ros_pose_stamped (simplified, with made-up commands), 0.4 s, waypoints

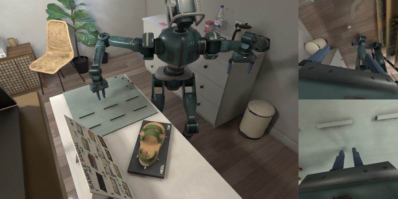R 255 -537 52, 1 0 -100, 61 -79 0, 26. L 258 342 252, 0 0 -100, 0 -100 0, 110. Base. Camera 1289 -167 876, -77 -3 -63, -2 100 -2
right_pose: {position: {x: 0.2550, y: -0.5370, z: 0.0520}, orientation: {x: -0.946, y: -0.325, z: -0.004, w: 0.001}}
right_gripper: {position: 0.0255}
left_pose: {position: {x: 0.2579, y: 0.3422, z: 0.2523}, orientation: {x: -1.000, y: -0.001, z: -0.002, w: 0.001}}
left_gripper: {position: 0.1100}
base: {forward: 0.0000, left: 0.0000, turn_left: 0.000}

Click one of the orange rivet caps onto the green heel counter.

right_pose: {position: {x: 0.2557, y: -0.5362, z: 0.0528}, orientation: {x: -0.946, y: -0.325, z: -0.004, w: 0.000}}
left_pose: {position: {x: 0.2581, y: 0.3428, z: 0.2520}, orientation: {x: -1.000, y: -0.001, z: -0.002, w: 0.001}}
base: {forward: 0.0316, left: 0.0439, turn_left: -0.118}
